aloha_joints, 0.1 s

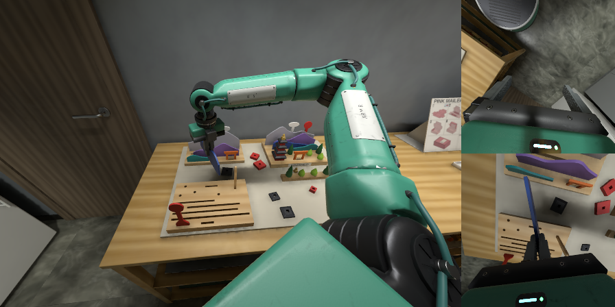R joints 118 48 -112 110 -75 83 64, 547 -241 202, 3 -1 -100, -13 -99 1, 5. L joints 116 74 -95 123 107 -102 51, 432 364 255, 0 0 -100, 0 100 0, 110. Torso joints 543. Base. Head -34 39. Camera 125 -48 565, 64 -44 -63, -57 -82 0
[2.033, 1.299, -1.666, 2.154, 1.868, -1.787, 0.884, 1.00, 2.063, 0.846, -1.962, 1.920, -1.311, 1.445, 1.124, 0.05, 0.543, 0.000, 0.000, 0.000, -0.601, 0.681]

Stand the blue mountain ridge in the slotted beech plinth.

[2.033, 1.299, -1.666, 2.155, 1.868, -1.787, 0.884, 1.00, 2.037, 0.873, -1.938, 2.008, -1.339, 1.425, 0.945, 0.00, 0.543, 0.000, 0.000, 0.000, -0.601, 0.681]
